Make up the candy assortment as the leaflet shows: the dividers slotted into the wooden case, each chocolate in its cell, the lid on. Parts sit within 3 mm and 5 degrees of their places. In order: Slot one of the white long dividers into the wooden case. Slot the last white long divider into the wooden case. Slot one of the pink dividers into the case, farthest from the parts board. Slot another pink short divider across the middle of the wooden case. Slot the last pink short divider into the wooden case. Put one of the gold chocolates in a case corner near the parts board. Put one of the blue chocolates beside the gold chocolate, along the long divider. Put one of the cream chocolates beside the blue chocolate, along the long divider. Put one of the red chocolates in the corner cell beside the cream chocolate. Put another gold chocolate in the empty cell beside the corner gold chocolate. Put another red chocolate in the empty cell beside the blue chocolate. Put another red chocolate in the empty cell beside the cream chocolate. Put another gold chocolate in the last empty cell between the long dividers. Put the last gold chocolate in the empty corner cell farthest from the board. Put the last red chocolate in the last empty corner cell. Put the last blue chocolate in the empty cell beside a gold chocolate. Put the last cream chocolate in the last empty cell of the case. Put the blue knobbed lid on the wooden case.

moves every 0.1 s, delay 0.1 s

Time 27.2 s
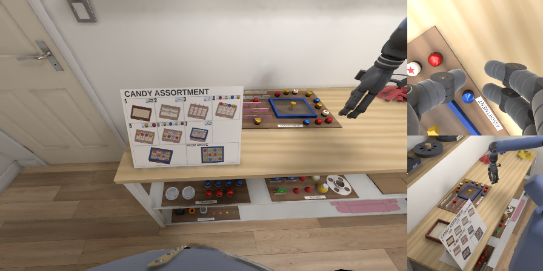C548 R645601376500600500443500418020t500478677i515520678m485520678e676495273

B508474517
B507477514
B506480512
B506483511
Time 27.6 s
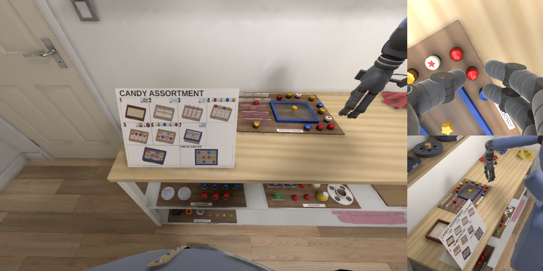C548 R645601376500600500443500418020t500478677i515520678m485520678e676495273

B505487509
B503490506
B502494504
B501497502
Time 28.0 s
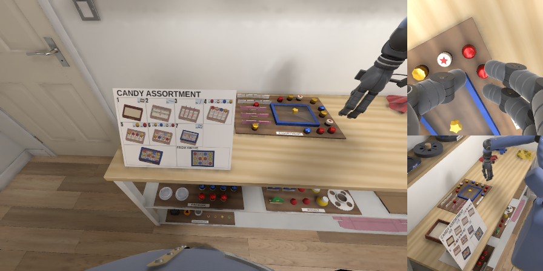C548 R645601376500600500443500418020t500478677i515520678m485520678e676495273

hold
hold
R492500504500499500500t500503499i500499500m500499500
R484501510500497500500
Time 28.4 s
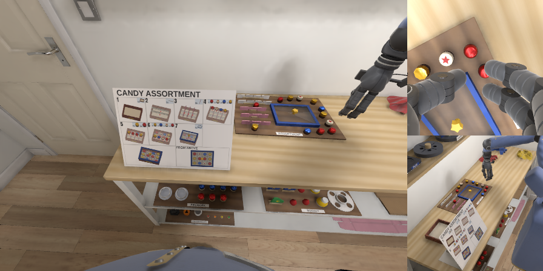C548 R645601376500600500443500418020t500478677i515520678m485520678e676495273

R475501516499496500500t500507498i500495499m500495499
R467502521499495501500t500501500i500499500m500499500
R459503527499493501500t500505499i500496499m500496499e477492538
R454505530499492501500t500499500i500499500m500499500e472491543
